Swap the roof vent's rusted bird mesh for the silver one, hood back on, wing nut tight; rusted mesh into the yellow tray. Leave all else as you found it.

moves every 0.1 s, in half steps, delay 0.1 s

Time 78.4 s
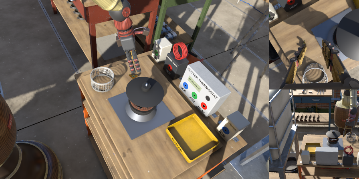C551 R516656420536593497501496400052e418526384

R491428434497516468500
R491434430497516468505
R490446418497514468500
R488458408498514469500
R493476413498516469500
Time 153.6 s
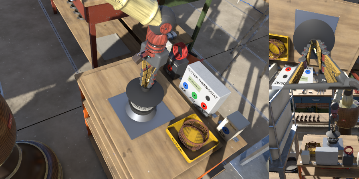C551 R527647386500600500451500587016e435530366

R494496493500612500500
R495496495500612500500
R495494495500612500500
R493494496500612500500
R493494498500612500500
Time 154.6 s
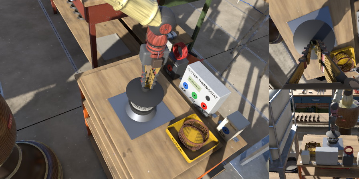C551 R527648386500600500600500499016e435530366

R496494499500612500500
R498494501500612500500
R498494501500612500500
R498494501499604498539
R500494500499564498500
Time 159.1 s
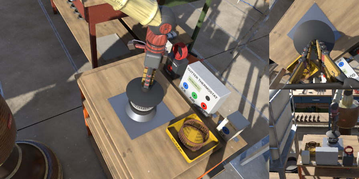C551 R527647386500600500531500595015e435530366

R497496497500558500500
R497496497500558500500
R497496497500556500500
R497496497500544500500
R497496497500494500500
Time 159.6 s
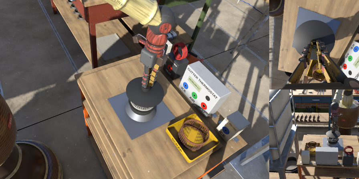C551 R527647386500600500571500571016e435530366

hold
hold
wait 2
R497496497500498500521
hold
R497496497500500500500
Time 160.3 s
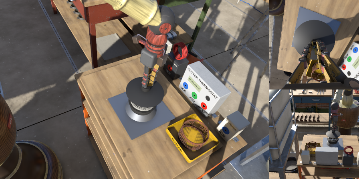C551 R527647386500600500564500577015e435530366

hold
hold
hold
hold
hold
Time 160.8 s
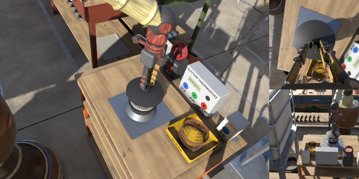C551 R527647386500600500564500577037e435530366

R498494499
R498474499
R498450499501500498518
R497438497504500491500
R493442496504500482535
R486450495503500481500
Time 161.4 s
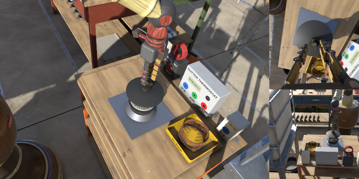C551 R526638386505600501564496577036e428522364

R482454496504500478540
R478458494506500476540
R471462491506500476540
R462464490506500476540
R458468489505500474540
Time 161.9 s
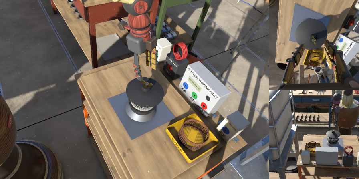C551 R521628385524597505562480576066e414510361

R453472488505500474540
R452474490506500476540
R460480490505500480539
R471484491503500487500
R486492493500500494500
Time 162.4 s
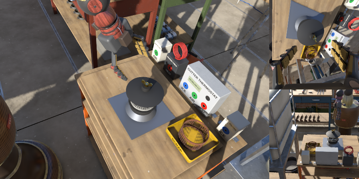C551 R510621382546588510555462574111e394500357

hold
hold
R498496499
hold
hold
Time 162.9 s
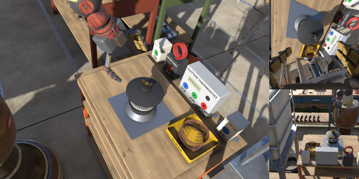C551 R508621382549587510554461574132e392499357

hold
hold
hold
hold
hold
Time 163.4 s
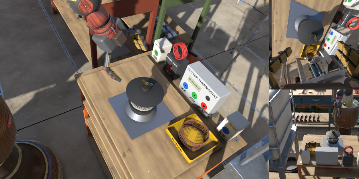C551 R508621382549587510554461574132e392499357

hold
hold
hold
hold
hold
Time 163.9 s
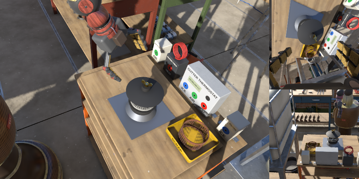C551 R508621382549587510554461574132e392499357

hold
hold
hold
hold
hold
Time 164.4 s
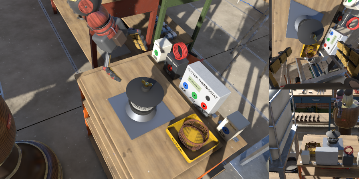C551 R508621382549587510554461574132e392499357

done
